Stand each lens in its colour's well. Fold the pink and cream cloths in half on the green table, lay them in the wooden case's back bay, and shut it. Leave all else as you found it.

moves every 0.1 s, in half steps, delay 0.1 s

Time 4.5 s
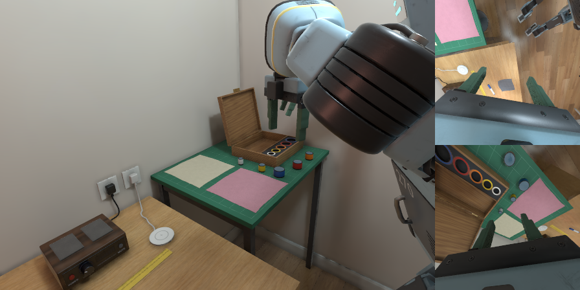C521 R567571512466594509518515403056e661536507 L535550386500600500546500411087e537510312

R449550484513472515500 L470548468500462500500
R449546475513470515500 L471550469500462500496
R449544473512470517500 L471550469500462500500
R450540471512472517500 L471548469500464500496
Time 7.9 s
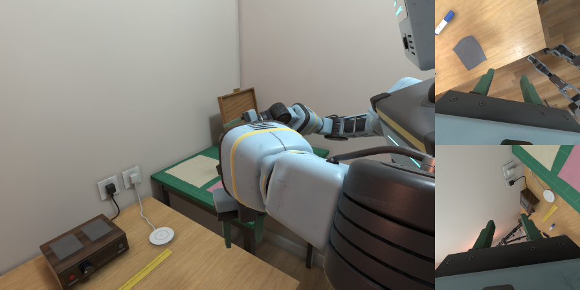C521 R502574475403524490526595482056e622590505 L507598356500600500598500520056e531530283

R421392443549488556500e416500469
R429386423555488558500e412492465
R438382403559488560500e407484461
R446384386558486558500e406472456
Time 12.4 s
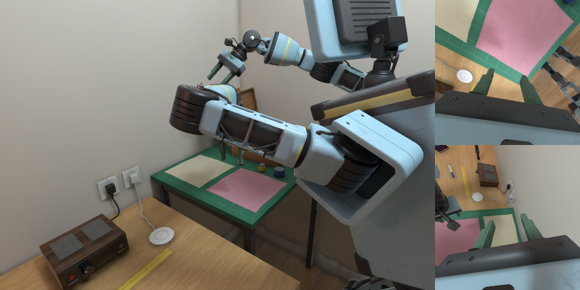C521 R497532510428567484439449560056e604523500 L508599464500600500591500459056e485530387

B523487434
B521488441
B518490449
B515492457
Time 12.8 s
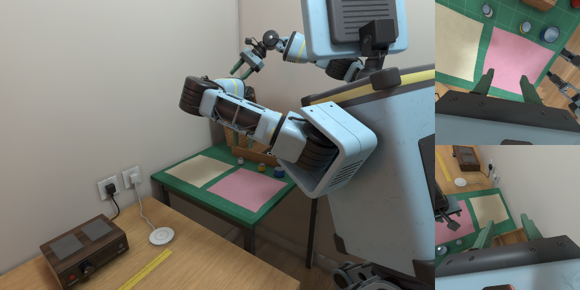C521 R520532543426567498452449571056e624523513 L522599495500600500581500442056e484530425

B511493466
B508495475
B505498486
B504499495
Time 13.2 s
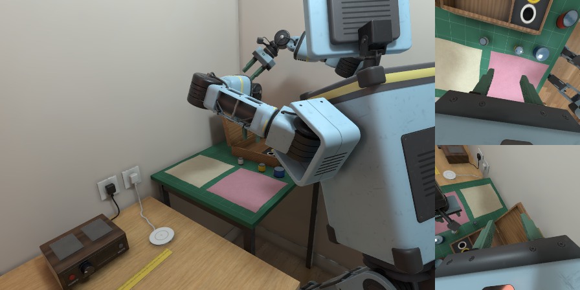C521 R534532556426567505459449575056e636523517 L531599509500600500575500434056e488530446

B513500500
B528501501
B541501500
B546500500
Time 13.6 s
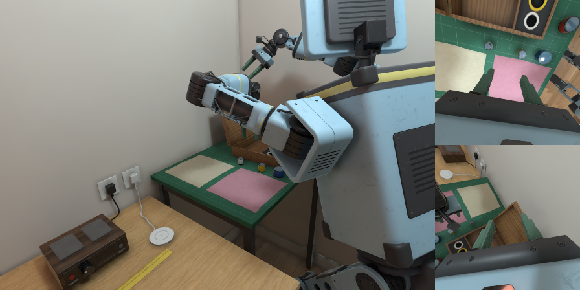C521 R530531565426567506459448575056e632523527 L527598518500600501575501434056e484530457

B541500500
B528500500
hold
hold
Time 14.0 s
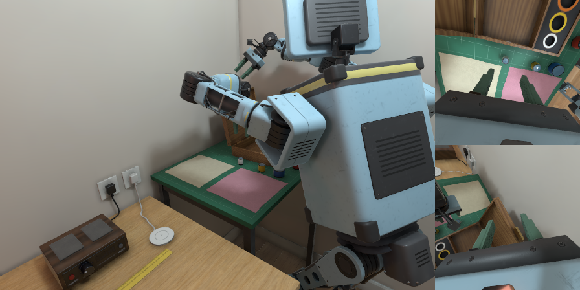C521 R525533580427568505459449576056e628524539 L522599532500600500575500434056e479530468

hold
hold
hold
hold
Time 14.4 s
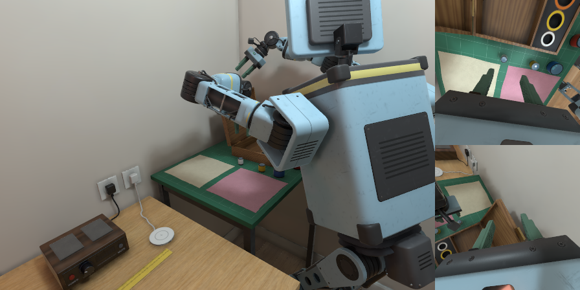C521 R525532577426567506459449575056e628523538 L523598530500600500575500434056e479530468

hold
hold
hold
hold
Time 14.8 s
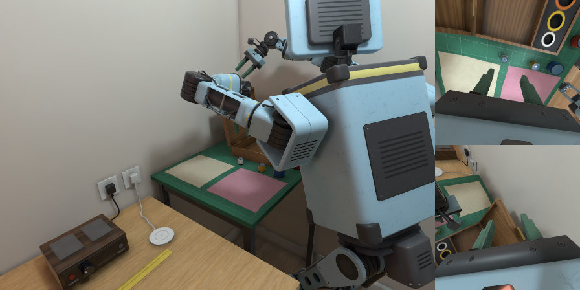C521 R525532577426567506459449575056e628523539 L523598530500600500575500434056e479530468

L499510501
L497520500
L496536501
L494550503
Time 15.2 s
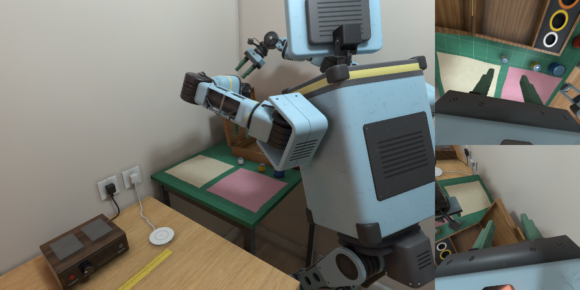C521 R525532577426567506459449575056e628523539 L522602530500600500575500434056e479531468

L492568503
L492576503
L492570503500498500500
L492558503e502522510
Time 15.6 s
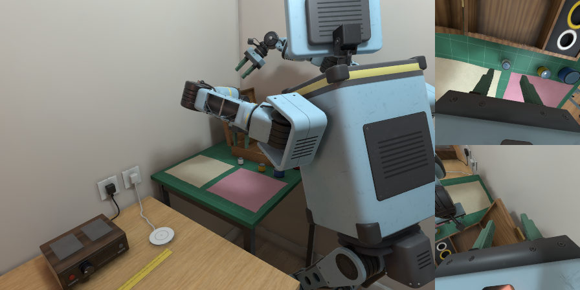C521 R525532578426567506459449575056e628523539 L521616531500600500575500434056e478538471

L493542502
L499524501
L500512500
hold
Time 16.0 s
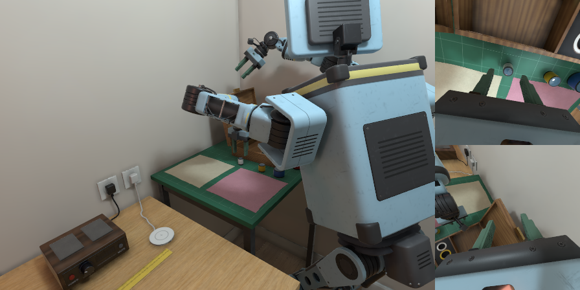C521 R525532578426567506459449575056e628523539 L520625531500600500576500435056e478542472

hold
hold
L500504500500500500497
L500510500500500500492
L500518500
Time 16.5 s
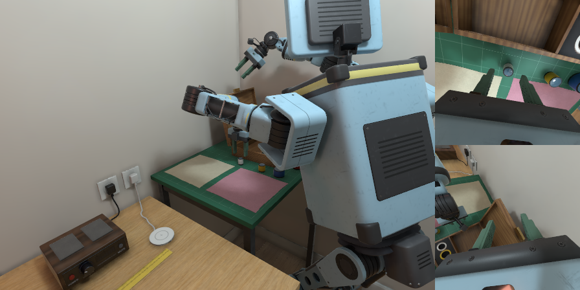C521 R525532577426567506459449575056e628523539 L520625531500600500576500435049e478542472

L500526500500500500494
L500530497
L499528499
L500520500
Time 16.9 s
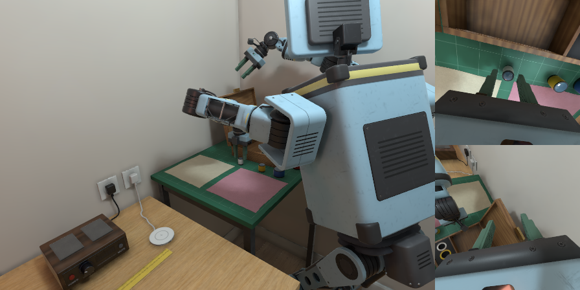C521 R525532578426567506459449575056e628523539 L520631531500600500576500435042e479545473

L500512500
L500506500
L500502500500500500497
hold
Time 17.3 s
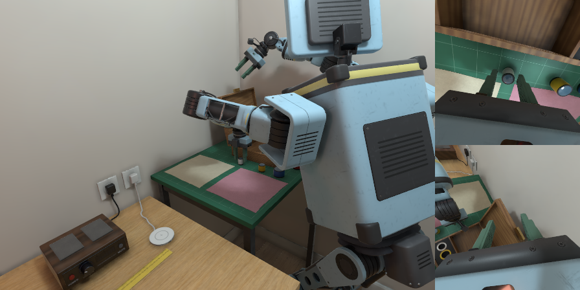C521 R525532578426567506459449575056e628523539 L519633531500600500576500435040e479547474

L500500500500500500475
hold
hold
hold
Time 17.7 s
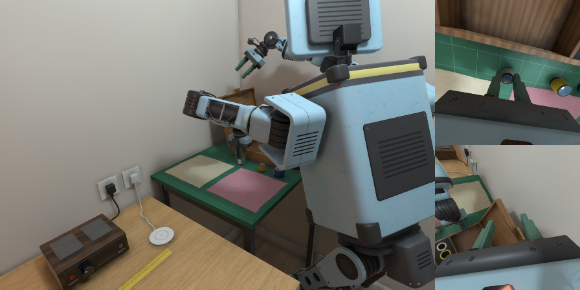C521 R525532578426567506459449575056e628523539 L519633531500600500576500435024e479547474

L500498500
L500492500
L500480500
L500462500
L501448499
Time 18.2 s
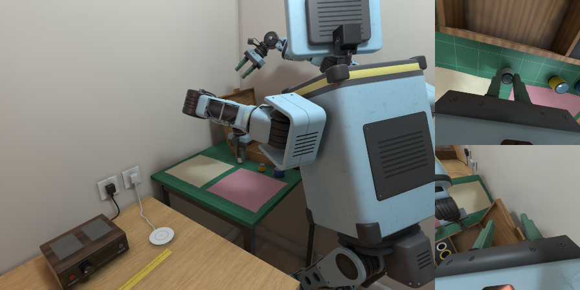C521 R525532578426567506459449575056e628523539 L519630531500600500576500435024e478546473

L510438498e501466493
L518434498e506460494
L538446498e516470510
L559458499e526472522
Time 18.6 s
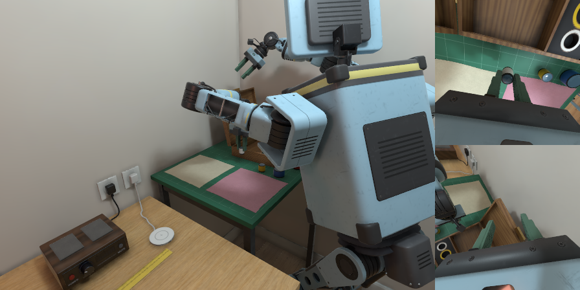C521 R525531577426567506459449575056e628524539 L522616531500600500576501435024e479539472

L581482494e533486535
L593482498e545484543
L599494495e553486549
L595500497
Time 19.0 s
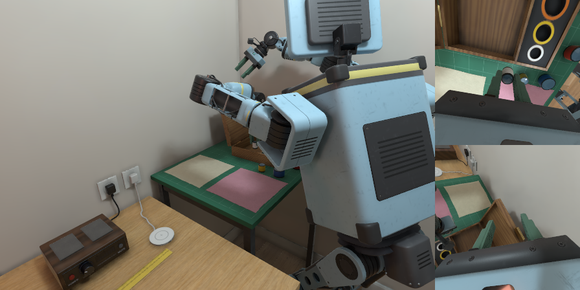C521 R525532577426567506459449575056e628523539 L541612530500600500576500435024e486534479

L578506497
L558514498
L534520499
L517522500
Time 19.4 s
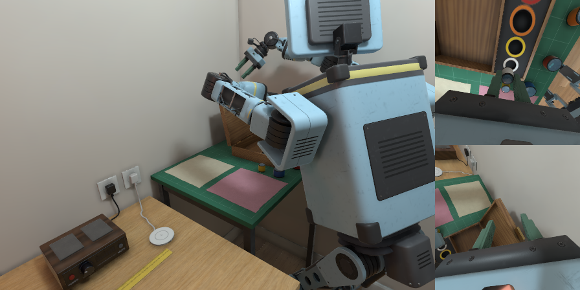C521 R525532578426567506459449575056e628523539 L556614530500600500576500435024e496534487

L506518500
L500512500
hold
L500502500
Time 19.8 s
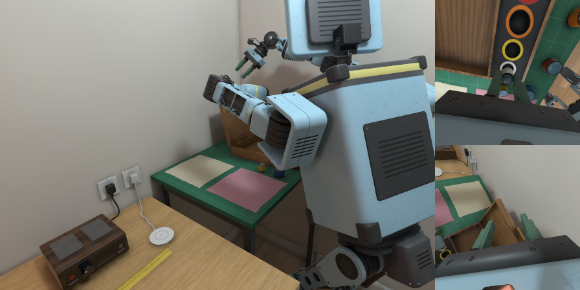C521 R525532578426567506459449575056e628523539 L557617530500600500576500435024e498536489

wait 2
L500500500
L500504500
L503508500
L501510501
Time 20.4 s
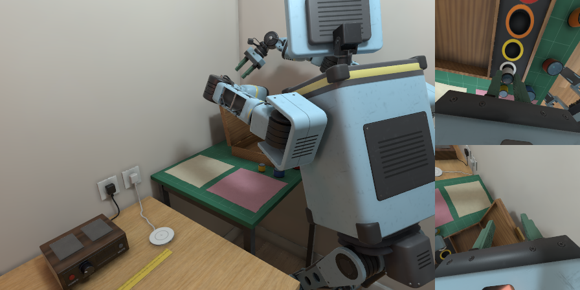C521 R525532577426567506459449575056e628523539 L558618530500600500576500435024e498537490

L500510500
L500510500
L500508500
L500508500
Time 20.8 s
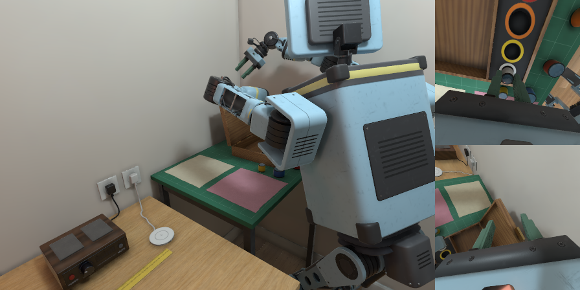C521 R525532578426567506459449575056e628523539 L558620530500600500576500435024e498538490

L500510500
L500510500
L500508500
L500508500
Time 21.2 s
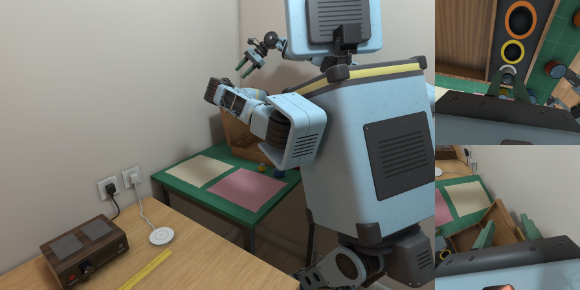C521 R525532578426567506459449575056e628523539 L558622530500600500576500435024e498539490

L500510500
L500510500
L500508500
L500500500
hold
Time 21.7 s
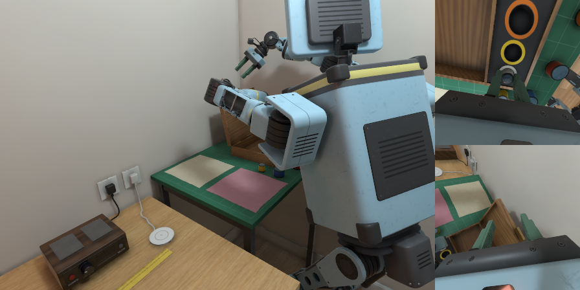C521 R525532577426567506459449575056e628523539 L558623530500600500576500435024e498540491

hold
hold
hold
hold
L500500500500500500514
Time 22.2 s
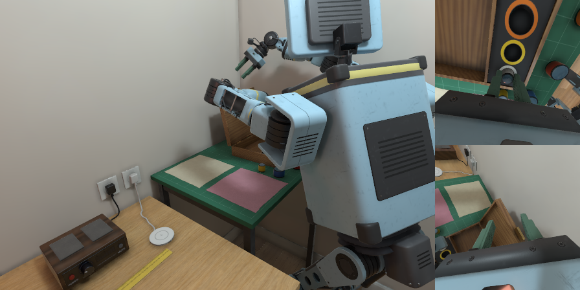C521 R525532577426567506459449575056e628523539 L558623530500600500576500435024e498540491

hold
hold
hold
L500496500
L500490500
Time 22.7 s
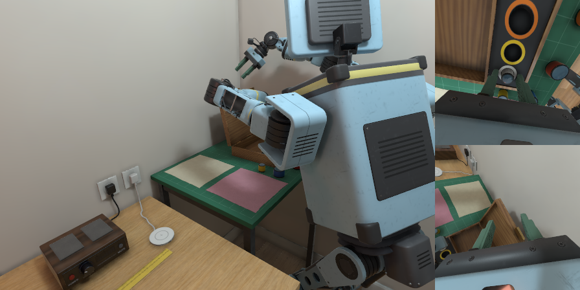C521 R525532578426567506459449575056e628523539 L558623530500600500576500435038e498540491

L499482499
L494474494
L487472485500500500510
L478478471
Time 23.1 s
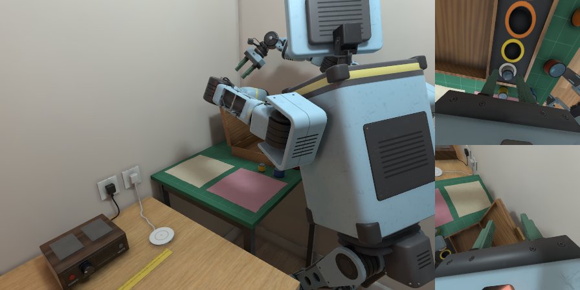C521 R525532578426567506459449575056e628523539 L557620529500600500576500435038e497538489

L467492457499500499514
L457512444
L455528440500500500504
L459532447500500500500e463506464
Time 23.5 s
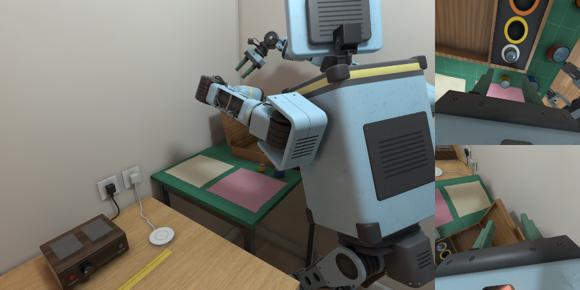C521 R525532578426567506459449575056e628523539 L550618520500600500576500435058e489536482

L470528459
L481520473
L488514483
L494504494
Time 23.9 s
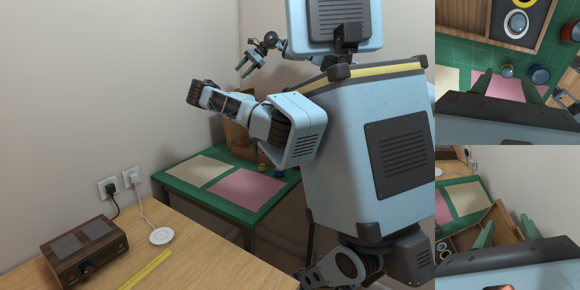C521 R525532578426567506459449575056e628523539 L543624511501600500576500434062e482538475

hold
hold
L500504500500500500497
L500510500500500500492
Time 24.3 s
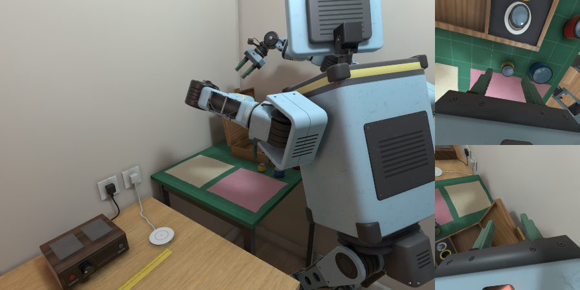C521 R525532578426567506459449575056e628523539 L543625510500600500576500434062e482538475

L501518501
L501526501500500500494
L500530500
L500528500
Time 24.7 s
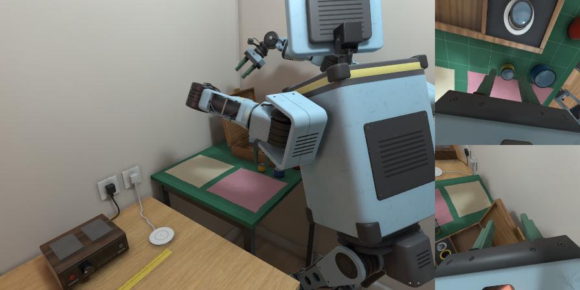C521 R525532578426567506459449575056e628523539 L543629510500600500576500434048e482541476

L500520500
L500512500
L500506500
L500502500500500500497
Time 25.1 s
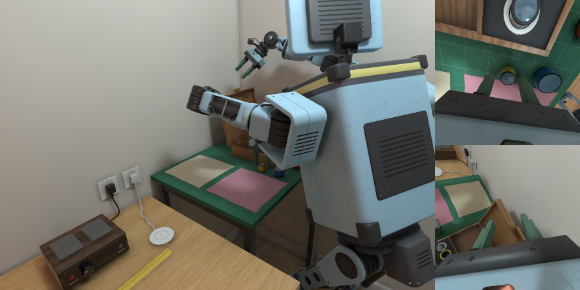C521 R525532578426567506459449575056e628523539 L543633510500600500576500434048e482543477

hold
L500500500500500500476
hold
hold
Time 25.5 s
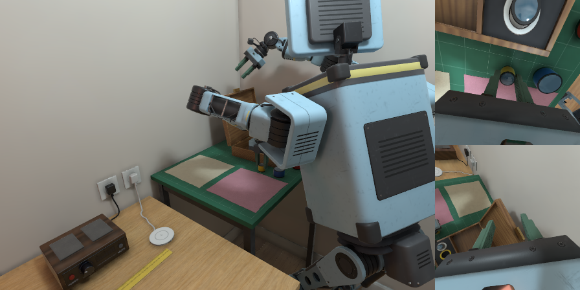C521 R525532577426567506459449575056e628523539 L543633510500600500576500434031e482544477

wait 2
L500492500
L500480500
L500464500
L501448501
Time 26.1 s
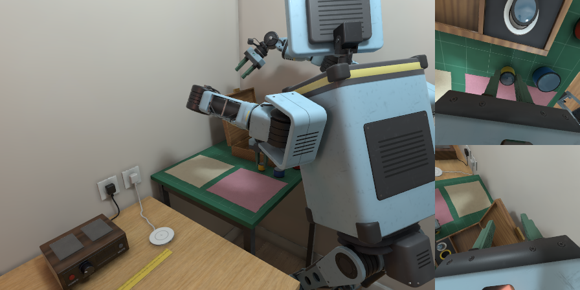C521 R525532578426567506459449575056e628523539 L543631510500600500576500435030e482543477

L506438506e503462491
L510436513e513458498
L522444527
L535456545
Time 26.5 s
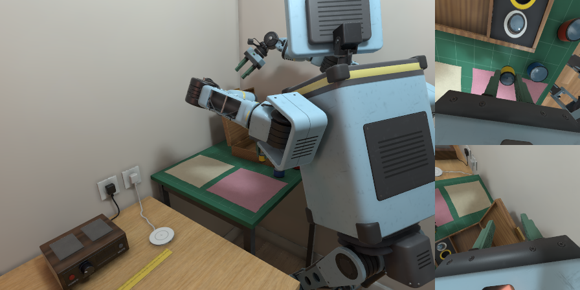C521 R525532578426568506459449575056e628523539 L544619512500600500576500435030e483535475

L548478560
L558486573
L559494574
L556498571
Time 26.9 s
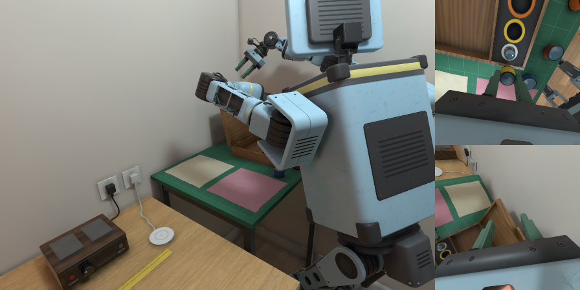C521 R525532578426567506459449575056e628523539 L554612524500600499576499435030e493533484

L546506559501500501500
L535514545e547510532
L522520527e529510519
L509522511e513510510
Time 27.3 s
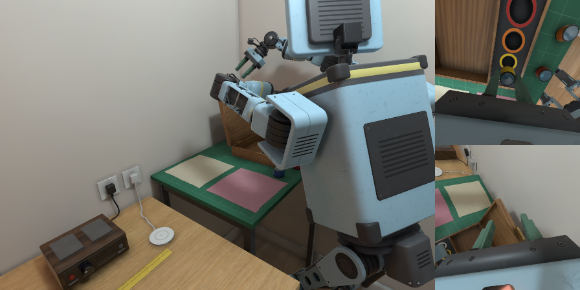C521 R525532578426567506459449575056e628523539 L564613537500600500576500435030e505536494

L501516504
L500512503
hold
hold
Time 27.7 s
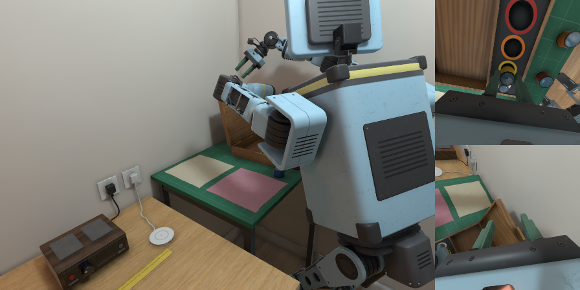C521 R525532577426567506459449575056e628523539 L565617539500600500576500435030e507538495

hold
hold
L499502499
L500506497
L500508497
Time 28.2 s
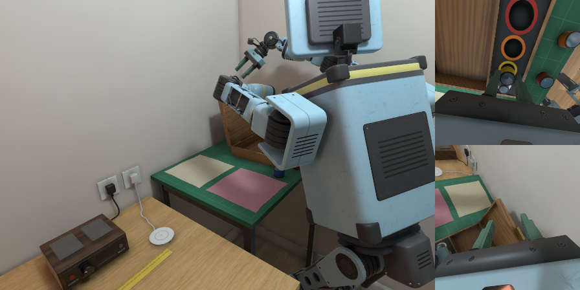C521 R525532577426567506459449575056e628523539 L565618539500600500576500435030e507538495

L499510499
L499510499
L500510500
L500508500
